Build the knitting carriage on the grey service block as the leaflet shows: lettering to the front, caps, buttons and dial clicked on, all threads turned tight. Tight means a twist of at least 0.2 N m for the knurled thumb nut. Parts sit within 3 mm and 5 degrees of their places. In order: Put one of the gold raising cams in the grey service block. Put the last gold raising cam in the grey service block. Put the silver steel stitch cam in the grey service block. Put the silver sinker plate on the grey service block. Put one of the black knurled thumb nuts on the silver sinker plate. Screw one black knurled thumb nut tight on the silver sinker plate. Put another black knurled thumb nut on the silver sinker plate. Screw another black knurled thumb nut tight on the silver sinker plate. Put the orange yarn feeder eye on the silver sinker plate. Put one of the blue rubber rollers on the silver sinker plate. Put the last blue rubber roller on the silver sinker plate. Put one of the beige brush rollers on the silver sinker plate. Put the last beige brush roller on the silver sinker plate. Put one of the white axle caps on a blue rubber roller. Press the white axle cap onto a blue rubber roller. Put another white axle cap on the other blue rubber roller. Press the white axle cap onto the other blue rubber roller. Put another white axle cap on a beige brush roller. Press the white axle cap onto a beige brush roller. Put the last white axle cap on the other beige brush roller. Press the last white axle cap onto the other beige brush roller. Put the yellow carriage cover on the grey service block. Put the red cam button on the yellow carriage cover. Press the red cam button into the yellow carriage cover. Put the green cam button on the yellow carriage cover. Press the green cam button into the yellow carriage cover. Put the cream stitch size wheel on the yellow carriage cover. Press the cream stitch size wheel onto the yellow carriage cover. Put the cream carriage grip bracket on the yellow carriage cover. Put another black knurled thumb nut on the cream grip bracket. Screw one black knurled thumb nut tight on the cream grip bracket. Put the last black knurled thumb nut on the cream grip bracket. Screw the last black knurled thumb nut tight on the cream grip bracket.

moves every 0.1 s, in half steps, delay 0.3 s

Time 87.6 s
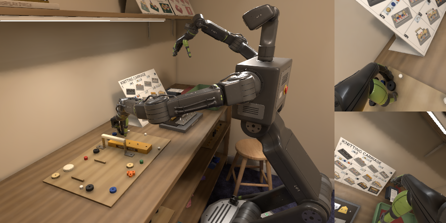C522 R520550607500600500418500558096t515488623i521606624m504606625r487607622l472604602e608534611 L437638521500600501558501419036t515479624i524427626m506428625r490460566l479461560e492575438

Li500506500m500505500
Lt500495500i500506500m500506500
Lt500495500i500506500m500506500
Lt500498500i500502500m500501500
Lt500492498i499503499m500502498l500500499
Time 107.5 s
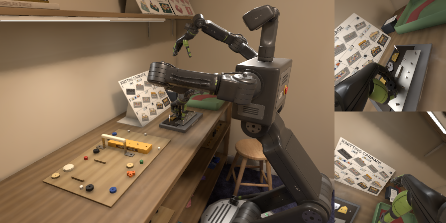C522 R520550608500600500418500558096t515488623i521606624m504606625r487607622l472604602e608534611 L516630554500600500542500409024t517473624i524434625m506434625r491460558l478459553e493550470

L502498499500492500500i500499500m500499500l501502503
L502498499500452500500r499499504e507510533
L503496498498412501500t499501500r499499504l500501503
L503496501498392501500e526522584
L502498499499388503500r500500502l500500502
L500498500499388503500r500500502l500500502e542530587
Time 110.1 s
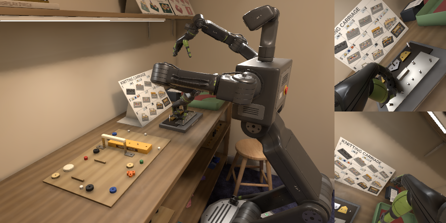C522 R520550608500600500418500558096t515488623i521606624m504606625r487607622l472604602e608534611 L516631554500600499567500426018t518470624i523437625m506436625r490460562l479460556e494552476

L500496500t496497499i499500500m500503499l500499498
Lt498498499i500499500m500502499
Lt500499500i501500500m500501500r500500501l500500501
Lt501500500i501499500m500499500
Lt501502500i500497500m500497500r500501501
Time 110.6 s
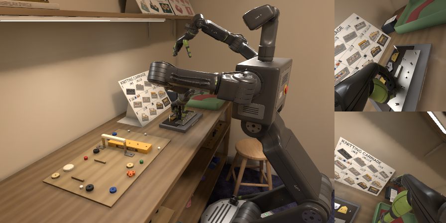C522 R520550608500600500418500558096t515488623i521606624m504606625r487607622l472604602e608534611 L516631554500600500542500409020t516471624i523436625m506436625r490459558l478459553e493550471

Lt500503500i500496500m500496500
Li500498500
Lm500497500r500500501l500501501
Lt499501500i500499500m500499500r500500503l500500502
L501498497500494500500r500500504l500500503
L501498497498454501500r500500504
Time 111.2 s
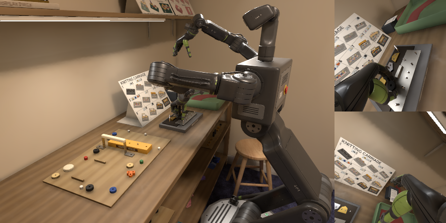C522 R520550608500600500418500558096t515488623i521606624m504606625r487607622l472604602e608534611 L516631554500600500543500410028t516475624i524432625m506432626r490460559l478459554e493550471

L502496499498412501500r500499503e518518565
L503496501500392500500r500500502l500500502
L503496501499388503500r500500502e536522590
L502498499498386501500
L499498498498388501500l501501502
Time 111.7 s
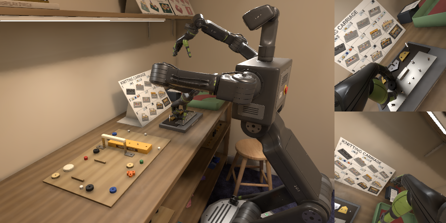C522 R520550607500600500418500558096t515488623i521606624m504606625r487607622l472604602e608534611 L516630554500600500577500436029t516476624i524431625m506431626r490459564l478460557e494552477

L501498497498388501500e540536567
L501500497498394501500l501501501
L501498497499432503500
hold
L501498497500498500500
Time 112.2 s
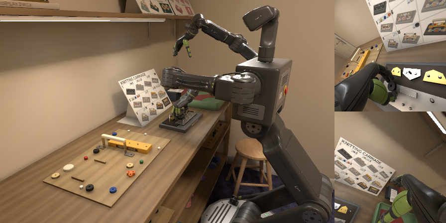C522 R520549608500600500418500558096t515488623i521606624m504606625r487607622l472604602e608534610 L516630554500600500594499534030t516476624i524431625m506431626r490460566l479461560e504560497

hold
Lt500495500i500504501m500505500
L501500497
L501502497500508500500i500504500
L501500497500546500500t500493498m500503498r500500499l500500499
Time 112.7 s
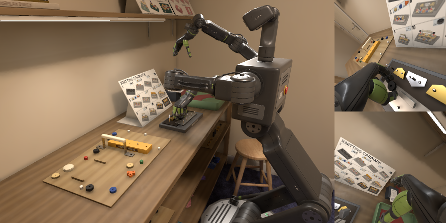C522 R520550607500600500418500558096t515488623i521606624m504606625r487607622l472604602e608534610 L516630554500600500585500552029t515476624i524431625m506431626r490460566l479461560e507564501

L501498497502588499500t500492498i499502499m500503498r500500497l500500497e472464463
L501498497502608499500t500493498l501500497
L501498497500612500500t500492498i499502499m500504499r500500497
L501498497500612500500t500488496i500504498m500505498r500500497l501499498e463468425
L501496497502612499500m500506498l500500498
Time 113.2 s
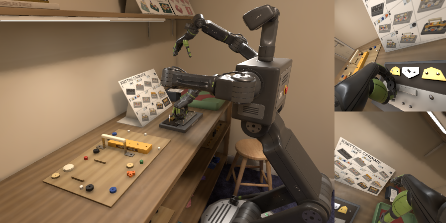C522 R520549608500600500418500558096t515488623i521606624m504606625r487607622l472604602e608534611 L517631554500600500599500510021t516471624i523436625m506435625r490460564l479461558e504560497

L501496497502612499500t500485496i500506499m500508498r500500497l500500498e467474413
L499496498502604499500t500483495i499507498m500509497r500500497l500500498
L499496498503564498500t500482494i499508498m499510496l500499498
L500496500503522498500t499484495i499507498m499509497r500499498l500499498
L500496500t499487496i499505498m500507497l500499498
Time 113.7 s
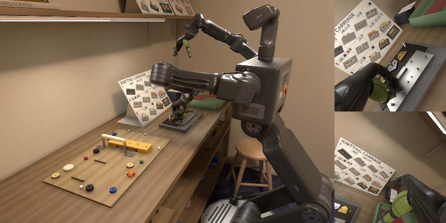C522 R520549607500600500418500558096t515488623i521606624m504606625r487607622l472604602e608534611 L517631554499600499559499419019t516470624i524436625m506435625r491460560l479460555e494552477

Lt498493499i499502500m501504499r499499498
Lt498495499m500503499
Lt500498500i500501500m499501500r500500501
Lt500500499i500499500m499499500l500500501
Lt500502500i501497500m500497500
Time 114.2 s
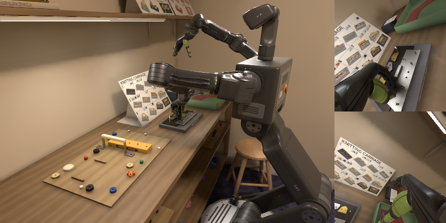C522 R520550608500600500418500558096t515488623i521606624m504606625r487607622l472604602e608534611 L516631554500600500542500409020t516471624i524436625m506436625r490459557l479459552e492550470

Lt500502500i500497500m500497500
hold
hold
hold
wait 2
L501498497500492500500
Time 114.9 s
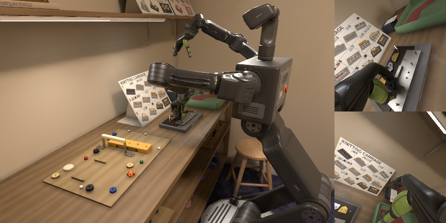C522 R520550608500600500418500558096t515488623i521606624m504606625r487607622l472604602e608533611 L516631554500600500543500409026t516474624i524433625m505432625r490459558l478459552e492550470

L501496497498454501500m500499500r500501501l500501501e509508532
L502496499498412501500t499501500i500499500r500501503l501502503e517514564
L503496501500392500500i500498500m501499500r500502503
L501496502499388503500t499501500m501499500r499499504l501502503e536522590
L502498499499386503500r500499504l500500502
L502496499499388503500t500501500l500500502
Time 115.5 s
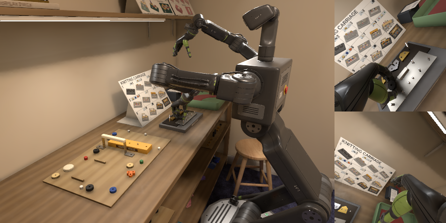C522 R520549607500600500418500558096t515488623i521606624m504606625r487607622l472604602e608534611 L516630554501600500577499436027t516474624i524433625m505432625r491460560l479461554e494552477

L499496498498388501500r500500502l500500502e542536568
L500498496498396501500r500500502
L501498497500436500500l500500502
L503500496500478500500
L500498496500496500500
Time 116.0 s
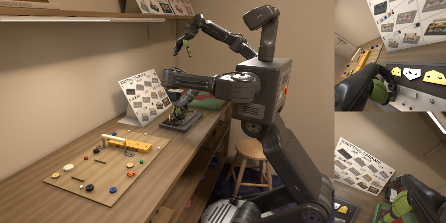C522 R520549608500600500418500558096t515488623i521606624m504606625r487607622l472604602e608534611 L516630554500600500594500535029t515475624i524431625m506431625r490460565l479461558e504561497

hold
Lt500495500i500504500m500505500
L502500499
L502502499500508500500t500498500i500502500m500501500
L501502497500546500500t500492498i499502499m500502498r500500499l500499499
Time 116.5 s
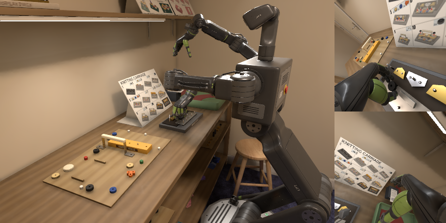C522 R520550607500600500418500558096t515488623i521606624m504606625r487607622l472604602e608534611 L516630553500600500585500552029t515475624i524431625m506431625r490460566l479461559e507564501

L501500497500588500500t501489497i499503499m500504498r500500497l501500497e470468462
L500498496502608499500t500490497l501499497
L500496496502612499500t500487496i500505499m500506498r500500497e458458429
L500496496500614500500t499484494i499506498m500507497r500500497l501500498
L501496497500614500500t499482494i499507498m499508497l500500498e465470417
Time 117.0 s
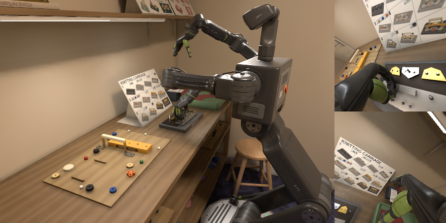C522 R521550608500600500418500558096t515488623i521606624m504606625r487607622l472604602e608534611 L517631554500600500599500511020t516470624i523435625m506434625r490460564l479461558e504561497

L501496497502612499500t499481494i499508498m499509497r500500497l500500498
L498494497503604498500t499481494r499500497l500500498e477476421
L498494497504566500500t499479493i499509497m500511496l500499498
L497496499503524501500t498482494i499508497m500510496r500499497l500499498
Lt497485495i499507498m500509497l500499498
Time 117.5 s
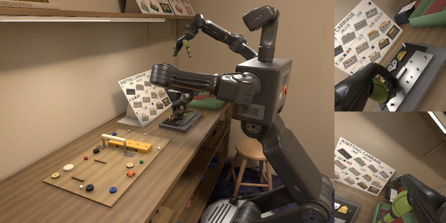C522 R520550608500600500418500558096t515488623i521606624m504606625r487607622l472604602e608534610 L517631554500600499559499420018t517469623i523436625m505435624r491460560l479460554e494552477

Lt496487496i499505499m500508498r500499498
Lt497490497i499504499m500505498
Lt499496499i500501499m500502499r500500501
Lt501501500i500499500m500499500l500500501
L499496498500500500500t501502500i500497500m500497500
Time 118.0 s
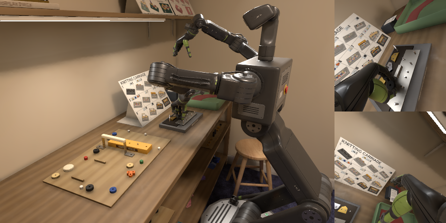C522 R520550608500600500418500558096t515488623i521606624m504606625r487607622l472604602e608534611 L517631554500600500542500409019t517469624i524437625m506435625r490459557l479459551e493550471

L499496498t500502500i500497500m500497500
hold
Li500501500
Li500501500
L501498497500492500500m500501500
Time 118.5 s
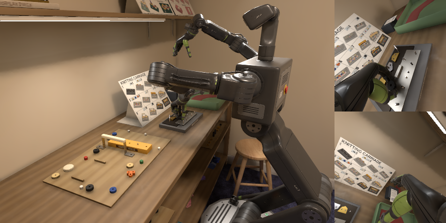C522 R520550608500600500418500558096t515488623i521606624m504606625r487607622l472604602e608534611 L516631554500600500542500409025t518473624i524433624m506432625r490459558l478459552e493550471

L501496497500454500500
L502496499500412500500e516520562
L503496501500392500500
L501496502498388501500e537522591
L500498500498386501500
L502498499499386503500
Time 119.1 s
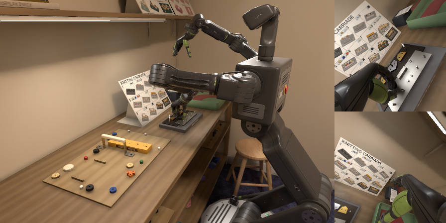C522 R520549607500600500418500558096t515488623i521606624m504606625r487607622l472604602e608534611 L516630553500600500570500429025t517473624i524434624m506433625r490459558l478459552e494552477

L501498497499388503500e542536568
L501498497498394501500
L501498497498434501500
hold
Lt499501500i500499500m500499500r500500502l501501502
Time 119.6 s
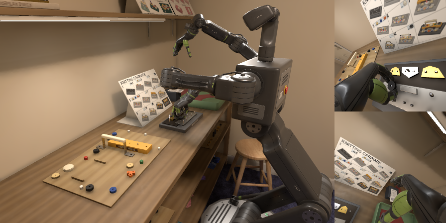C522 R521550608500600500418500558096t515488623i521606624m504606625r487607622l472604602e608534611 L516630554500600500597500525025t517474624i524434624m506433625r490459558l478459552e504561497

hold
Lt498497500i500502501m501503500r500501508l500502507
Lt499490498i499502500m501504499r500501506l500501505
L499500498500508500500t499497500i500502500m501503500l500500504
L499502498502546499500t500491498i500502499m500503499
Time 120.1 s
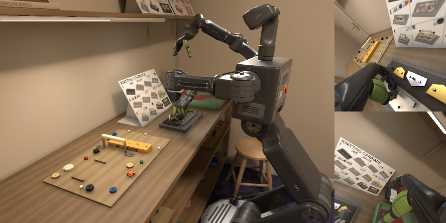C522 R520550608500600500418500558096t515488623i521606624m504606625r487607622l472604602e608534611 L516630553500600500585500552026t517474624i524433624m506432625r490459560l479460554e507564501

L501500497502588499500t501483495i499507498m499507497r500500497l500499498e469468460
L502498495500608500500t502477492i499509497m499510496l501500497
L500498496500612500500t501479493l501500497e459462431
L500498496500612500500t499480493i499508498r500500497l501499498
L500498496502612499500t498481494l500500498e465470417
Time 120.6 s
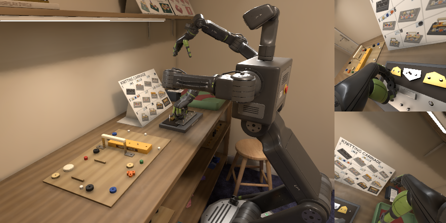C522 R521550608500600500418500558096t515488623i521606624m504606625r487607622l472604602e608534611 L517631554500600500598500521020t517470624i524436624m506435625r491460565l479461559e504561497

L500498496502612499500t498482494i499507498r499500497l500500498
L498498497502604499500t497484495i499506499m500508498r499500497l500500498e477478421
L498498497502566499500t497486496i499505499m500507498l500499498
L498496497503524501500t497488496i499504499m500506498r500499498l500499498
L497498499t496491497i499503499m500505498r500499498l500499498
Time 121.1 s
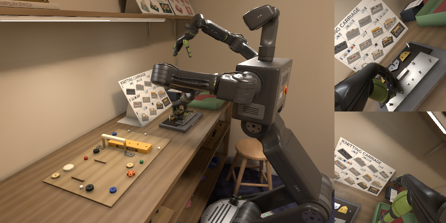C522 R520550607500600500418500558096t515488623i521606624m504606625r487607622l472604602e608534611 L517631554500600499567499426018t518469624i524437624m506435624r491460560l479460555e494552476

Lt496493498i500502499m501504498
Lt497495499m500503499r500499499
Lt500498500i500501500m500501500r500500501
Lt501500500i500499500m499499500l500500501
Lt501502500i500496500m500497500
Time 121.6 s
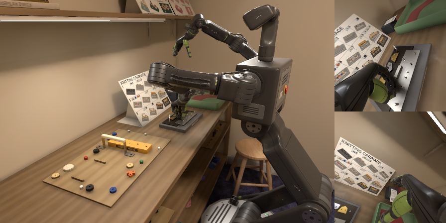C522 R520550608500600500418500558096t515488623i521606624m504606625r487607622l472604602e608534611 L517631554500600500542500409019t516470624i523437625m506435625r490459557l478459552e493550470

Lt500502499m500496500
Lm500498500
hold
Lt500501500
L503498498500492500500
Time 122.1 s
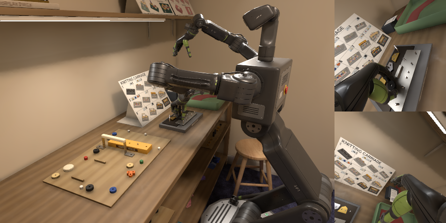C522 R520550608500600500418500558096t515488623i521606624m504606625r487607622l472604602e608534611 L516631554500600500543500410026t517473624i524433625m506431625r490459558l478459552e492550470

L503496498499454498500e508508530
L502496499499412498500t499501500r500500502l500500501
L502496499498392501500i500499500r500501504l500500503e525522582
L500496500499388503500t498501500m501499500l501502505
L501496502499388503500i500498501r500502503l501501503e542526587
L502500499498388501500t499501501r500500502
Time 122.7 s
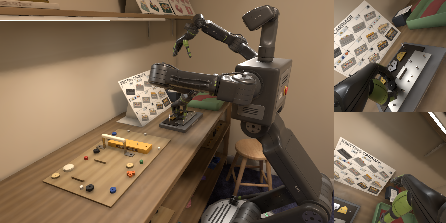C522 R520550607500600500418500558096t515488623i521606624m504606625r487607622l472604602e608534610 L516631553501600500570499428027t517474624i524433625m506431625r490459558l478459553e494553476

L501496497498386501500r500500502l500500502
L500496496498394501500r500500502e540526555
L503500496498434501500r500500502
Ll500500501
Lr500499501
